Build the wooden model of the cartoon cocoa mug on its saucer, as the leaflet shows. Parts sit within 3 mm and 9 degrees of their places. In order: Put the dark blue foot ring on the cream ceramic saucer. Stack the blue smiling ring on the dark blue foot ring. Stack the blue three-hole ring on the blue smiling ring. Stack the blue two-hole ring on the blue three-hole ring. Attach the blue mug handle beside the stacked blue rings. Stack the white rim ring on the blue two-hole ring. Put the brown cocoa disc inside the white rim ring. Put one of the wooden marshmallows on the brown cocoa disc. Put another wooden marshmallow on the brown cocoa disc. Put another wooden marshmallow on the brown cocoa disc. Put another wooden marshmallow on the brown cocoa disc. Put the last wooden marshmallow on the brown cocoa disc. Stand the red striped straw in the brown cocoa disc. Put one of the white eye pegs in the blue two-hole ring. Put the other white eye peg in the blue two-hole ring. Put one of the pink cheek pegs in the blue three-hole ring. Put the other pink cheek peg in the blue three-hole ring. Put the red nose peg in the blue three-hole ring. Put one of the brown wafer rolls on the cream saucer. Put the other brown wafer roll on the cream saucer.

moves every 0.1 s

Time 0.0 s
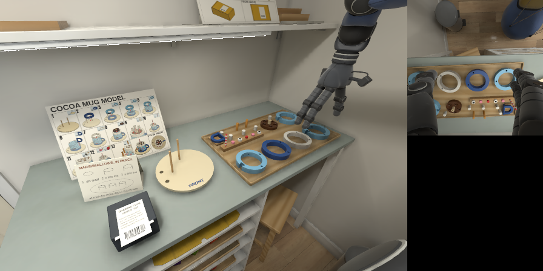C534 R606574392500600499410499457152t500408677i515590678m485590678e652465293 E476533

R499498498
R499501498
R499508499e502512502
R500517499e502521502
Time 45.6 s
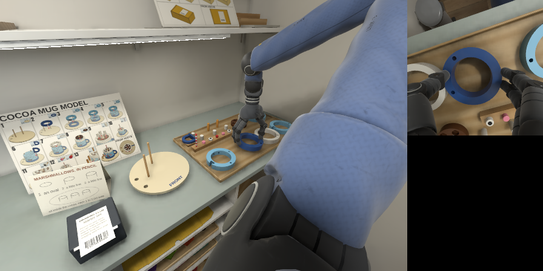C532 R558618434503599491404500471106t500435677i515562678m485565680e607476361 E440532

R499483497t500517500i500486500m500494500
R499493498t500514500i500489500m500497500
Rt500512500i500490500m500498500
Rt500510500i500490500
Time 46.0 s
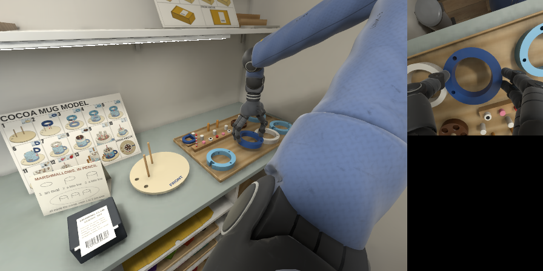C532 R558615435502600490404499471107t500435677i515564678m485566680e608474360 E440532

R500499498
R495500494500500499500t500511501i500489501m500495501
R490501491500500497500t500513501i500488501m500494501
R489504490500500496500t500514500i500487500
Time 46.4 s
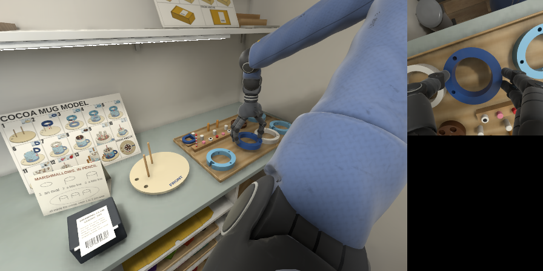C532 R555616432505599490404502471107t500435677i515564678m485566680e607474361 E440532

R490507492501500497500t500517500i500485501m500492501e491502511
R495510495t500519499i500483500m500490500
R498510497500500500500
R501506499t500523499i500479500m500486500
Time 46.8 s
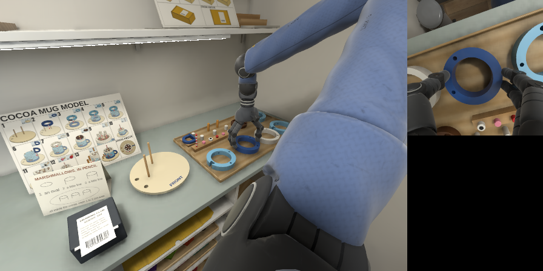C532 R554621431507599490404504471107t500435677i515564678m485566679e605475363 E440532

Rt500522499m500487500
Rt500520499i500481499m500489500
Rt500519500i500483500m500491501
Rt500517500i500485500m500493501
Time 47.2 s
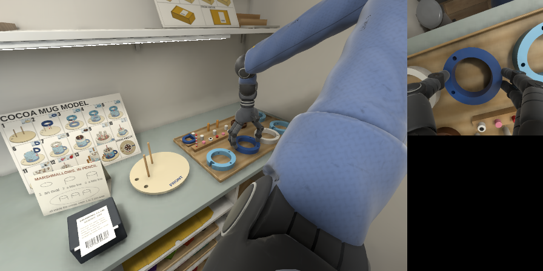C532 R554621431507599491404504471107t500434677i515563678m485566679e605475364 E440532

R500498499t500514500i500487500m500495500
R500499499t500512500i500489500m500497500
R500501499t500511500
R500502499i500490500
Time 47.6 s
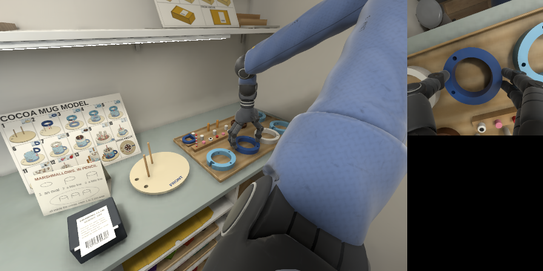C532 R554622431507599491404504471108t500435677i515563678m485566679e605476364 E440532

R500502499t500510500m500497500
R500501498
R500498498
hold
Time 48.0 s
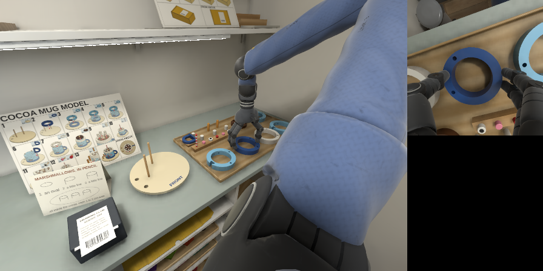C532 R554622431507599491404504471108t500434677i515563678m485566679e605476365 E440532

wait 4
Rt500509501i500491501
Rt500504500i500496500m500499500
Rt500499500i500501500m500501500
Rt500498500i500502500m500502500
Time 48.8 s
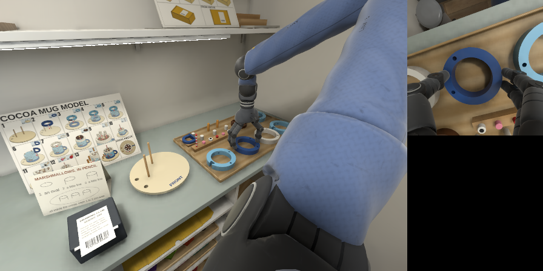C532 R554622431507599491404504471109t500434677i515564678m485567679e605476364 E440532

Rt500497500i500503500m500503500
Rt500495500i500505500m500505500
Rt500487500i500512500m500511500
Rt500480499i500516501m500518500
